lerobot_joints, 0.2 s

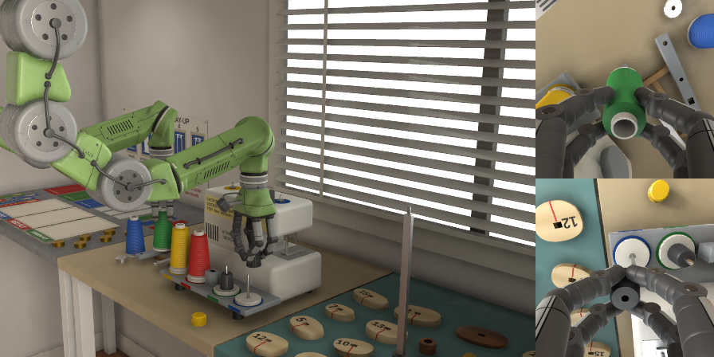R joints 6 -7 46 67 130 135 37, 499 -240 150, 0 0 -100, 6 100 0, 0, tips 19 -7 145, 18 9 145, -18 8 145, -18 -8 145. L joints -7 -2 47 58 132 131 15, 523 142 151, 0 0 -100, 57 82 0, 17, tips 18 16 146, 18 -17 146, -18 -19 146, -18 18 146. Torso joints 839. Base. Camera -361 -1198 606, 67 71 -22, 73 -68 1
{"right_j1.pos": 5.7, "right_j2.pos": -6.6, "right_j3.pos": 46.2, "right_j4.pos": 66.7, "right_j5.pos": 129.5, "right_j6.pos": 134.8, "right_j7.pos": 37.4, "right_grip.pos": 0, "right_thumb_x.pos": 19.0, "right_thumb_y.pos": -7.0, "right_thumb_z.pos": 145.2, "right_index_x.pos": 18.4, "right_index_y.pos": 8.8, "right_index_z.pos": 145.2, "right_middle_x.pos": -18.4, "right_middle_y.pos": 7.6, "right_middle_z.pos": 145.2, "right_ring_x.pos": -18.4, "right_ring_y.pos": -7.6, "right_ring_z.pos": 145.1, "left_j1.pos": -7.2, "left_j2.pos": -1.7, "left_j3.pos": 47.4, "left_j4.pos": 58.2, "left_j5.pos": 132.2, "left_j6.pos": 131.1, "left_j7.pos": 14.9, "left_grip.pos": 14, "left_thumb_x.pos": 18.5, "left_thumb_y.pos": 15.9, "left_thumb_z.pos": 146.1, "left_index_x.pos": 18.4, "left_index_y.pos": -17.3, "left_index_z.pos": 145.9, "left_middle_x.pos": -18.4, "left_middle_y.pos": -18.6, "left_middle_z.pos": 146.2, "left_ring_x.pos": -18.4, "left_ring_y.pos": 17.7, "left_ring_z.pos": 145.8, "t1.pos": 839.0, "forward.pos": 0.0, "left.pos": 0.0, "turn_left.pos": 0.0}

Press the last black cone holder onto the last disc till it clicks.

{"right_j1.pos": 4.0, "right_j2.pos": -7.1, "right_j3.pos": 45.0, "right_j4.pos": 67.5, "right_j5.pos": 130.8, "right_j6.pos": 133.2, "right_j7.pos": 37.5, "right_grip.pos": 0, "right_thumb_x.pos": 18.6, "right_thumb_y.pos": 1.0, "right_thumb_z.pos": 141.4, "right_index_x.pos": 18.4, "right_index_y.pos": -2.6, "right_index_z.pos": 139.9, "right_middle_x.pos": -18.4, "right_middle_y.pos": -4.2, "right_middle_z.pos": 139.6, "right_ring_x.pos": -18.4, "right_ring_y.pos": 4.4, "right_ring_z.pos": 139.5, "left_j1.pos": -7.2, "left_j2.pos": -1.7, "left_j3.pos": 47.4, "left_j4.pos": 58.2, "left_j5.pos": 132.2, "left_j6.pos": 131.2, "left_j7.pos": 14.9, "left_grip.pos": 2, "left_thumb_x.pos": 17.0, "left_thumb_y.pos": 1.8, "left_thumb_z.pos": 140.1, "left_index_x.pos": 20.4, "left_index_y.pos": 3.7, "left_index_z.pos": 136.9, "left_middle_x.pos": -16.4, "left_middle_y.pos": 4.5, "left_middle_z.pos": 135.5, "left_ring_x.pos": -16.4, "left_ring_y.pos": -4.3, "left_ring_z.pos": 136.8, "t1.pos": 839.0, "forward.pos": -0.1, "left.pos": -0.1, "turn_left.pos": 0.0}
